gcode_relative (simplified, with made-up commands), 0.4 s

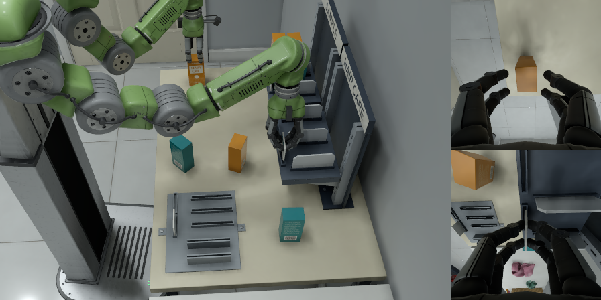R 593 -37 204, 3 -25 -97, 99 12 0, 0, tips 18 -6 146, 18 7 146, -18 5 146, -18 -8 145. L 302 405 135, 0 0 -100, 7 -100 0, 57, tips 18 37 147, 18 -37 146, -18 -37 146, -18 36 147. Base. Camera 501 -847 1158, -5 63 -78, 100 7 -1

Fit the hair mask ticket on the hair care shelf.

T1 G91 G1 X-0.3 Y0.5 Z-11.4 A0.9 B-0.1 C2.5 S0.0
T2 G91 G1 X0.0 Y0.0 Z0.0 A0.0 B0.0 C0.0 S57.6
